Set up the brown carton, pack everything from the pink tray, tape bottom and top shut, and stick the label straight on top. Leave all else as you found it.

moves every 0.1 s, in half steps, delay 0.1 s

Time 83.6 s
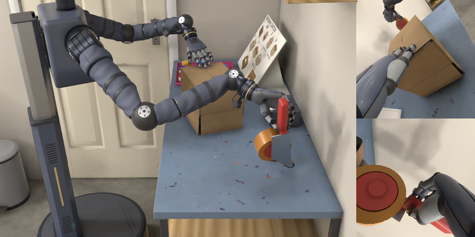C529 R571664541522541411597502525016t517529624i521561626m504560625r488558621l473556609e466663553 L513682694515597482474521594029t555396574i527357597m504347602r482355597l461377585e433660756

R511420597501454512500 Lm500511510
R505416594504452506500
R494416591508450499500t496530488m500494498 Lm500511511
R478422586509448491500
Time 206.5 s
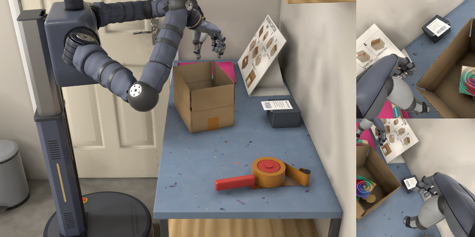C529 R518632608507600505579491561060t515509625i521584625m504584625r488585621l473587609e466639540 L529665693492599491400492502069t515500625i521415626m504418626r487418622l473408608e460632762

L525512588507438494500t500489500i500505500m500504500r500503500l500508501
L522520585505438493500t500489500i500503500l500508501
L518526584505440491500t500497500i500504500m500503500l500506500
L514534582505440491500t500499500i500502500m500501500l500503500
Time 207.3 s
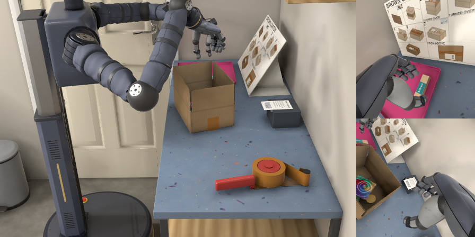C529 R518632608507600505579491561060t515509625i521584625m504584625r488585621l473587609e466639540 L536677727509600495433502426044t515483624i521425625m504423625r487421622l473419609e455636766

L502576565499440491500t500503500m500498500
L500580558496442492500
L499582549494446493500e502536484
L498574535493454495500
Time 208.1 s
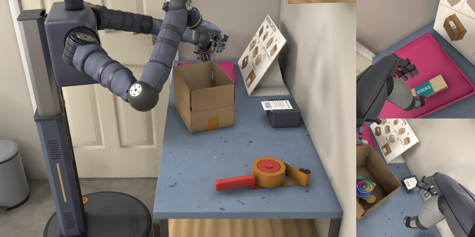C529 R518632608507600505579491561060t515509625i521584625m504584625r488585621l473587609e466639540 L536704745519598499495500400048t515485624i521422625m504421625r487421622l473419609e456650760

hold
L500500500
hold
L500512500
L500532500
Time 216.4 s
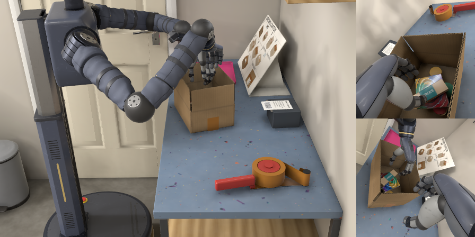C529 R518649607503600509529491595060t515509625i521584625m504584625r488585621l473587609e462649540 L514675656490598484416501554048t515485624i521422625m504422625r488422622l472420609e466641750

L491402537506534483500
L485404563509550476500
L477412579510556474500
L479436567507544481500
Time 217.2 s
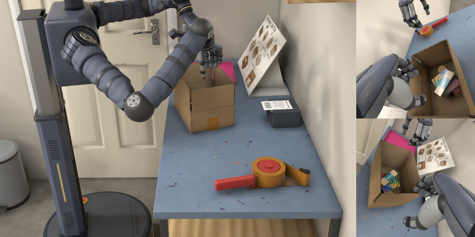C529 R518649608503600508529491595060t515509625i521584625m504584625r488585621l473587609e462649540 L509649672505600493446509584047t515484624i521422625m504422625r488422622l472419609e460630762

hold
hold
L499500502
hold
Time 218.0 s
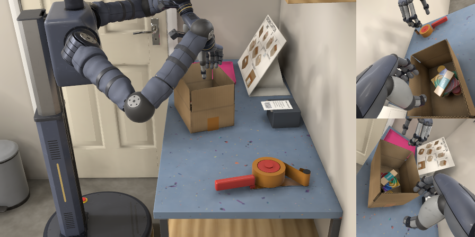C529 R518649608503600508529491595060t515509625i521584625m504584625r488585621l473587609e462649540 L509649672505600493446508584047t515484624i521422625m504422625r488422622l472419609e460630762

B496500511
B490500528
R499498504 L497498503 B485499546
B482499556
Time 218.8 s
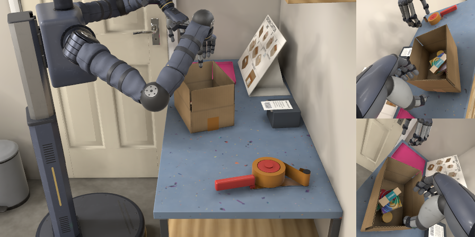C529 R514649635501600509509491599060t515509625i521584625m504584625r488585621l473587609e475649556 L492649696506600494430509571047t515484624i521422625m504422625r488422622l472419609e425630773

R504502493
hold
L502500501
hold
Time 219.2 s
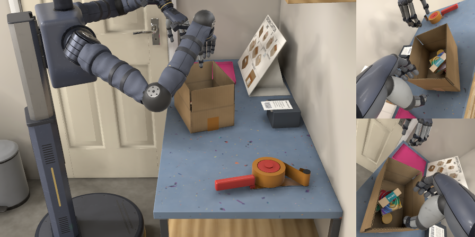C529 R515649634501600509509491599060t515509625i521584625m504584625r488585621l473587609e474649556 L493650695506600494430508571047t515484624i521422625m504422625r488422622l472419609e425630773

L497498501
hold
hold
hold
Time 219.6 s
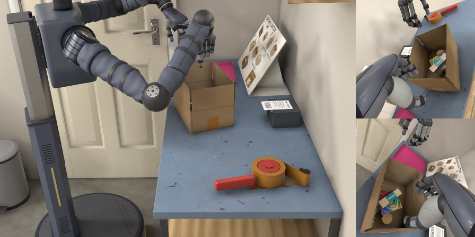C529 R515649634501600509509491599060t515509625i521584625m504584625r488585621l473587609e474649556 L493649695506600494430508571047t515484624i521422625m504422625r488422622l472419609e425630773

hold
E495501
E474507
E442517
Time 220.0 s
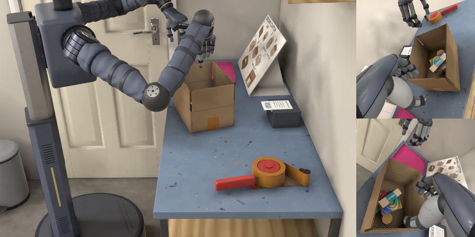C529 R514649634501600509509491599060t515509625i521584625m504584625r488585621l473587609e474649556 L493649695506600494430508571047t515484624i521422625m504422625r488422622l472419609e425630773

E409527
E388533
E385534
E401529
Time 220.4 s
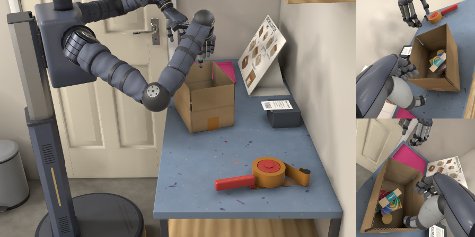C529 R515649634501600509509491599060t515509625i521584625m504584625r488585621l473587609e474649556 L493649695506600494430508571047t515484624i521422625m504422625r488422622l472419609e425630773

E434519
hold
hold
hold
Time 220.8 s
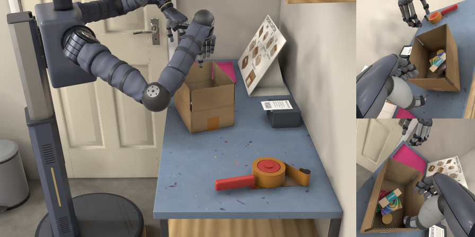C529 R515649634501600509509491599060t515509625i521584625m504584625r488585621l473587609e474649556 L493649695506600494430508571047t515484624i521422625m504422625r488422622l472419609e425630773

hold
hold
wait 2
B500500506
B500500515
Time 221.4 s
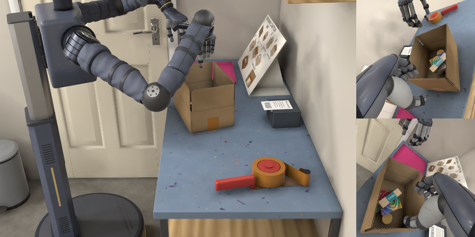C529 R515649634501600509508491599060t515509625i521584625m504584625r488585621l473587609e475649556 L492649695506600494429508570047t515484624i521422625m504422625r488422622l472419609e425630773

B500500521
B500500514
hold
hold
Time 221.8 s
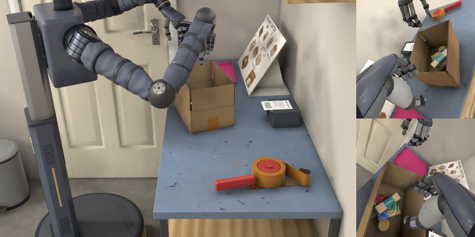C529 R515649641500600509504491600060t515509625i521584625m504584625r488585621l473587609e479649561 L490649701506600494427509567047t515484624i521422625m504422625r488422622l472419609e420630775

hold
hold
hold
hold
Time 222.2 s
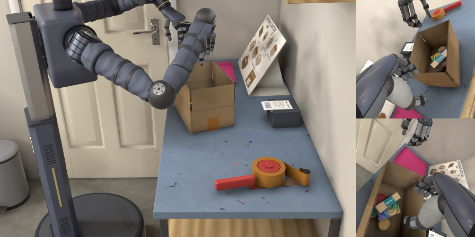C529 R515649640500600509504491600060t515509625i521584625m504584625r488585621l473587609e478649560 L491649700506600494427508568047t515484624i521422625m504422625r488422622l472419609e420630775

hold
hold
hold
Lt509495501i501492500m500498501
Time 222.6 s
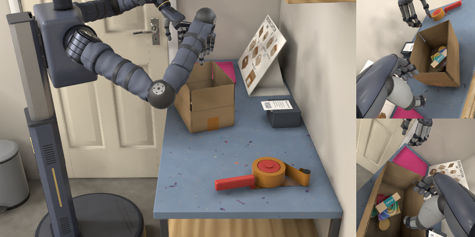C529 R515649640500600509504491600060t515509625i521584625m504584625r488585621l473587609e478649560 L491649700506600494427508568047t515484624i521422625m504422625r488422622l472419609e420630775

Lt537476495i502476498m500481502r499491501l499498500
Lt552454481i504454487m500455497r498475501l496488497
Lt543437463i504450479m500439484r496447487l492476492
Lt508433454i504460475m501450480r496447478l490467483
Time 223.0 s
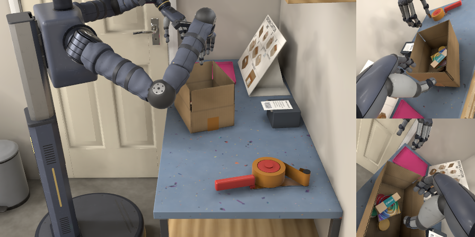C529 R515649640500600509504491600060t515509625i521584625m504584625r488585621l473587609e478649560 L491649700506600494427508568049t568444609i524379615m504379624r486395622l469408606e420630775

Lt490453465m501473483r497461476l493475484
Lt489478483i501490490m500489491l496485489
Lt490492496m500492492l498492493
R500502498t500497500i500503500m500503500r500503500l500502500 L498502502m500495495r500498498l498494494
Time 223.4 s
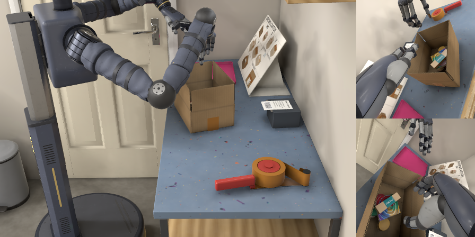C529 R515649640500600509504491600060t515509625i521584625m504584625r488585621l473587609e478649560 L491649700506600494427508568029t561399575i526357597m504351607r483356599l461381590e420630775

R515526483510496501500t500489500i500511500m500511500r500511500l499509497 L495530514506514502500m500497497l499496495
R533556464524492504500t500481499i500516501m500519500r500516500l499514494 L488566533512530503500t499500500m500499499l499497496
R540576447529486512500t500482498i500518499m500518500r500518500l500511495 L485588549514538505500
R532582440525478514500m500512500l500509495 L484592557515540507500t499500500l500499498
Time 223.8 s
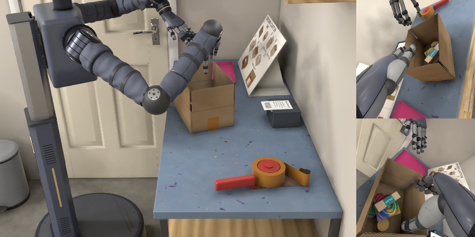C529 R520659633495597522499478597094t515492624i521601626m504602625r488600622l472600604e472654556 L488661706504600500440502580030t556397575i526356597m504347602r483355597l460377586e416635777

R495570458519474511500r500506500 L486584559513542509500
R453552483514476503500r500502500 L488572555513540509500t499499500
R440540496514480493500 L492562531511536509500
R448538500513484485500 L498556504511534507500l499498498
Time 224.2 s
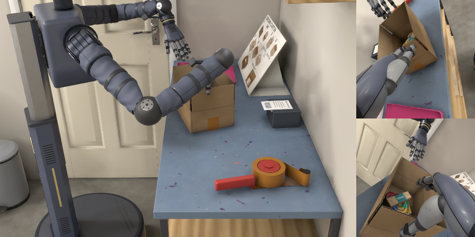C529 R516670628487594532485466593096t515488623i521605624m504606625r488607622l472604602e467659554 L486676717499600508463492592030t556396575i526356597m504347602r483355598l461379587e414640777

R470528500509490489500 L503536492508522505500
L504514494504508502500t501500500
L502502500l500498498
hold
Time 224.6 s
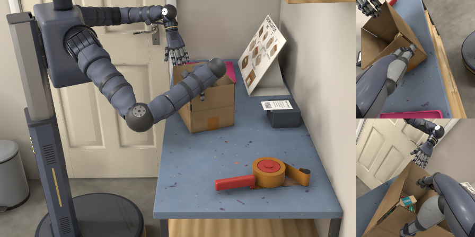C529 R511675628491593537478462590096t515488623i521606624m504606625r488607622l472604602e461663550 L486682716497599513476487596030t557396574i526356597m504347602r483355598l460376585e418643774

hold
Lt499500500
R500500498
hold
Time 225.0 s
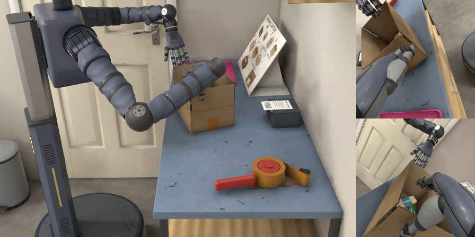C529 R511675628491593537478462590096t515488623i521606624m504606625r488607622l472604602e461663550 L486682716497599513476487596030t556396574i526356597m504347602r483355598l460376585e418643774

R497500508 L502500494
R494502525 L504502478e513496491
R493504537498500498500 L507506463498500500500e521498484
R493504539496500498500 L509506461494500498500
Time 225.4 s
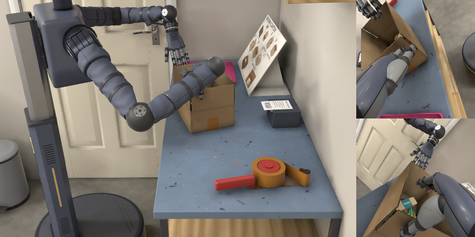C529 R510675633491593536478463590096t515487622i521606624m504606625r488607622l472604602e462664552 L487683712497599512476488596030t555396574i526356597m504347602r483355598l460376585e420642772

R491504539496500498500 L509510463494500498500
R489508541496500498500 L510514465494500498500
R491514541t500504502 L508522465494500498500m499497497
R491518539498500500500t500506502 L506528468494500498500
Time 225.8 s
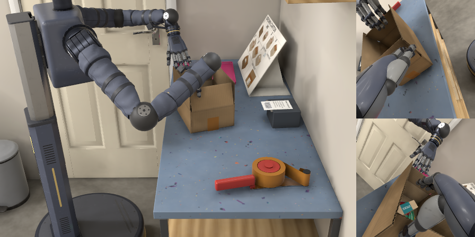C529 R507677641492594532477467591096t515482621i521606624m504606625r488607622l472604602e464666555 L489685705499600507475493597029t555396574i526356597m505349605r483355598l460376585e422645769

R493522537496500500500t500508503 L506534473494502498500m499496495
R493528537496500500500t500511504 L505538480494502498500m499497496
R492532535498500498500t500512504 L503542486494500498500m500497496
R492536531498500498500t500514504 L501542492494500500500m500497497
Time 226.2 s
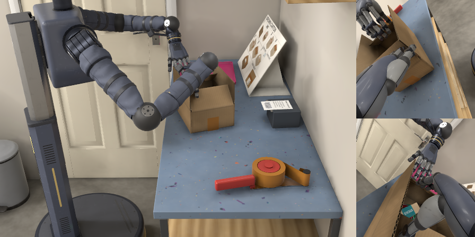C529 R506682647493596529477471593096t516482621i521606624m504606625r488607622l472604602e466668559 L490693700500600501475499597030t555396574i526356597m504346601r483355598l460376585e422651768

R494538527498500500500t500515505 L500540498496500500500
R495538520498500500500t500513504 L498538502496500498500
R495538514492498499500 L498532504m500502503
R497532512480498495500 Lm500504505
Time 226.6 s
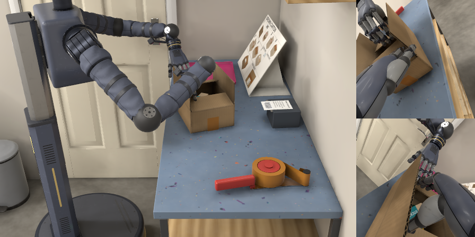C529 R505689651494597524476475594096t515492624i521606624m504606625r488607622l472604602e466671562 L490699700502600496475504597033t555396574i526356597m504341595r483355597l460376585e419655767

R499524510472500494500 L500510502m501506507r500500499
R501520508475502494500t501503501 Lr500501500
R498522506480500495500t500502500 Lm501506506
R498522506480500495500t500501500
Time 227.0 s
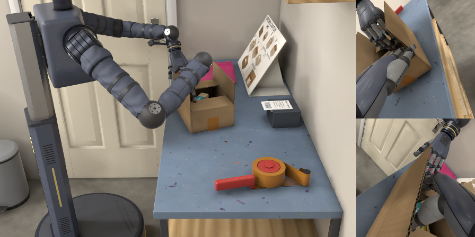C529 R505694652499600506476494597096t515493625i521606624m504607625r488607622l472604602e470669566 L490700700501600497475503597030t555396574i526356597m505346600r483356597l460376585e420656767

R498520504482500495500t500499500 L504488506498496500500m500503504
L511462515492484497500m500500501r500499500
Rt500499499 L516442523487476493500m500499499e476480530
Rt500498499 L516436525485472491500
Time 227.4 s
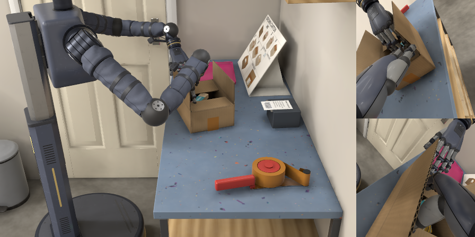C529 R505695653501600498476502597096t515492624i521606624m504606625r488607622l472604602e472668568 L492695702503600493468507594029t555396574i526356597m505348603r483355597l460376585e418655768

L521440519485472491500m500499499
Rt500498499 L531450510485472491500
Rt500498499 L546462495485472491500
L561478478487472493500
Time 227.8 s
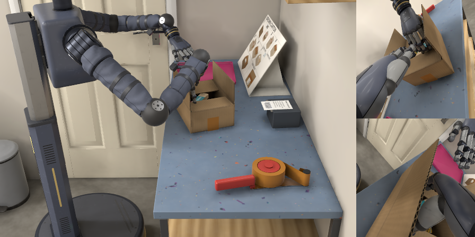C529 R504695653501600498476502597096t515490623i521606624m504606625r488607622l472604602e472669568 L499682705514598483448521583030t555396574i526356597m505347602r483355597l460376585e414652773

Rt500500499 L572492465487474493500
Rt501502500 L577500456487474491500
Rt501503501 L579504454487474491500
L579506452487476491500
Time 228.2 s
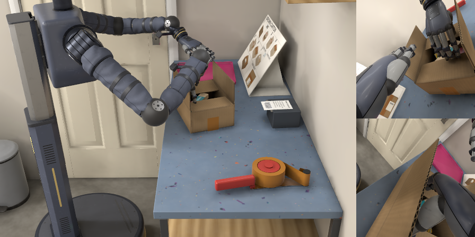C529 R504695653501600498476502597096t515490622i521606624m504606625r488607622l472604602e472669568 L513681697522595478436531570030t555396574i526356597m505347602r483355597l460376585e420653768

L565506461489480493500
Rt501503501 L533504480
L508502495
hold
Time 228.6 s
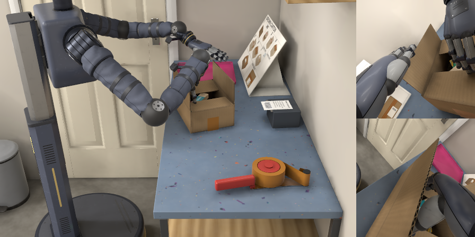C529 R505695652501600498476502597096t516491623i521606624m504607625r488607622l472604602e472668568 L524681691528593476430537561030t555396574i526356597m505347602r483355597l460376585e427656759

hold
hold
L502502500
L504502500
hold
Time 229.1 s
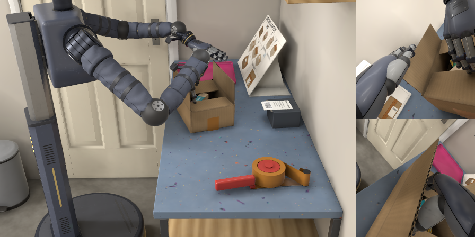C529 R505695652501600498476502597096t516491623i521606624m504607625r488607622l472604602e472668568 L524682691528593476430537561030t555396574i526356597m505347602r483355597l460376585e427656759

hold
Rt500501500
Rm500499500
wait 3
Rm500499501 L502522500e498502500
L504542500
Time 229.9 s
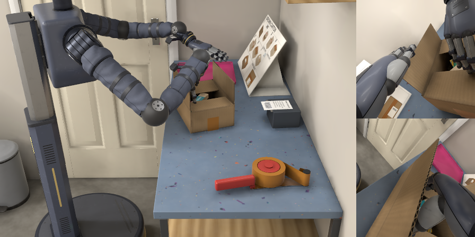C529 R504695653501600498476502597096t515491623i521606624m504607625r488607622l472604602e472669568 L524682691528593476430537561030t555396574i526356597m505347602r483355597l460376585e428656759

L502544500
L500532498
L494518498
L484512497i501503504
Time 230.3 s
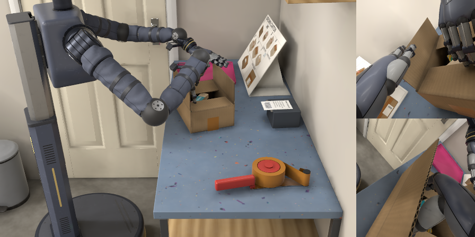C529 R504695653501600498476502597096t515491623i521606624m504606626r488607622l472604602e472668568 L525689691529593475430538561031t555396574i526353593m505347602r483355597l460376585e427659758

L472514494
L463516491
L463518491504500504500i502506508
L468520494506502506500i503507509
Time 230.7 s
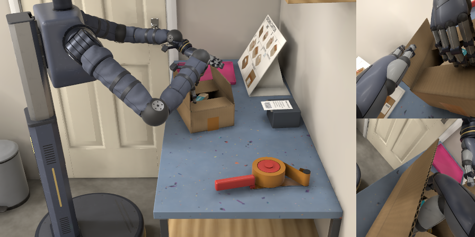C529 R504695653501600498476502597096t515490623i521606624m504606626r488607622l472604602e472668568 L518690689529592475430538560032t555396574i525351590m505347602r483355597l460376585e423661761

L476520502509514509500i504509510
L486522507513524511500i504510512
L499524512515532513500i503510511
Rt501501501 L507524514515536513500i502511512
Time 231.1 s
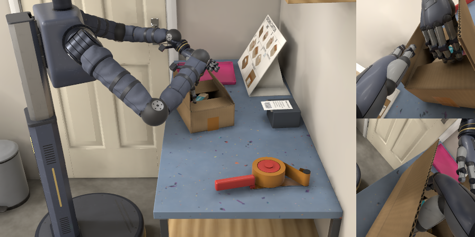C529 R504695653501600498476502597096t515490623i521606624m504606626r488607622l472604602e472668568 L515692691521595476437532571031t555396574i529353592m505347602r483355597l460376585e424659761

Rt502502500m500500499 L513526513515536511500
L515520511515534509500i501508509
L513518511515532507500i501509509
L513518509515530507500
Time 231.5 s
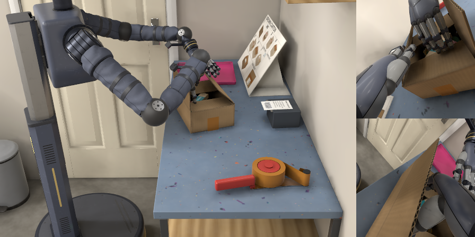C529 R504696653501600498476502597096t516491622i521606624m504607625r488607622l472604602e472668568 L517695693512597479453524585030t555396574i528355595m505347602r483355597l460376585e429657756

Rt501501501 L515516507515528507500i500509510
R502498498m501500501 L517516507514524505500i500509510
R503466492 L510514505512516503500
R505430484 L506512504510510503500i499510510
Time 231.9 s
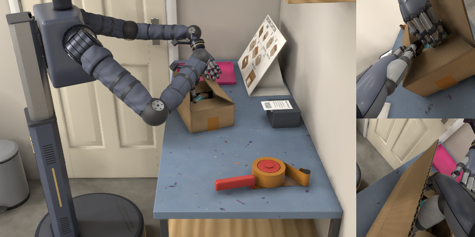C529 R504694652501600498476502597096t516492623i521606624m504607625r488607622l472604602e472668568 L520696694506598483469518593030t557397574i528356596m505347602r483355597l460376585e437653748

R507410479t500499500 L504514504510508503500t499499500
R504406478t499497500 L504514504510510503500i498510510
R490414477500500498500t499496500 L508516505514514503500t498499500i498510510
R470426474500500494500 L510514505516516503500t497499500
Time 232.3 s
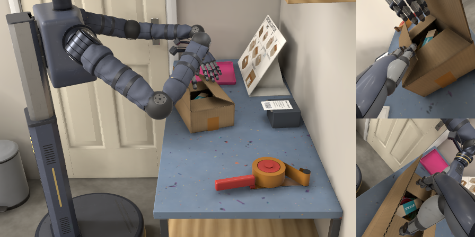C529 R505675648502600498476502597096t516490623i521606624m504607625r488607622l472604602e476662566 L521697695504599485476515596030t557397574i528357597m505347602r483355597l460376585e440652744

R442452470501500490500 L512516503516520503500t498499500
R419478468501500486500 L512518503516520503500e534462439
R410490468501500484500 L508520501514512503500i497509510e521472456
R412496470499500484500 L504522504t501501500e509488479
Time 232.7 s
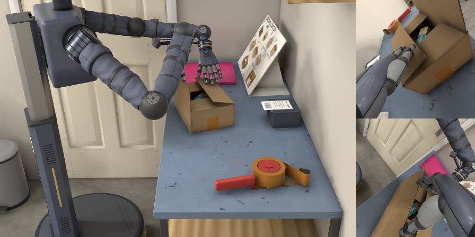C529 R489666640513599499476504597096t515488623i521606624m504607625r488607622l472604602e470655553 L523699695501600493490507599028t555396574i528358598m505347602r483355597l460376585e447645732

R436522480499500490500 L500528506e501500492
R465544490500500496500 L500530506t500501500i496508508e501504492
R488536497 L502526504i496507506e501504492
R500514498500500500500 Li496507506m500503503
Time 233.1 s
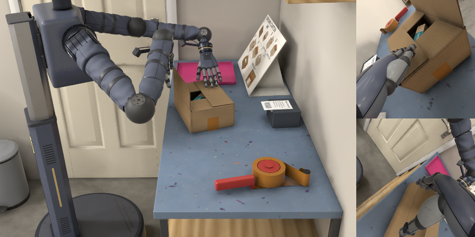C529 R479671637518598499477506597096t515488623i521606624m504607625r488607622l472604602e462653545 L523702695501600492490508599030t555396574i528358599m504344599r483355597l460376585e447645731

Lt499499500i496508508m500503504r500500499
R504502502 Li496507507
R504506502 L502516504r500501501
R504532500 Lt501500500i496507507m500505506
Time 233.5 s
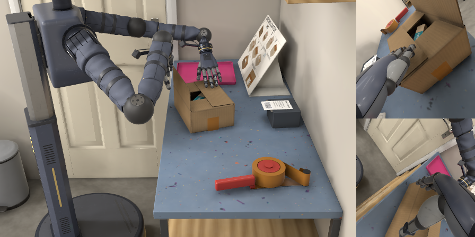C529 R479672637518598499476505597096t515488623i521606624m504607625r488607622l472604602e461653544 L523702695501600491490509599030t555396574i527357597m504344598r483354596l460376585e447645731

R506552500
R520532503 Lm500506507
R537500507
R547494513 Li496506506m501507508r500501501
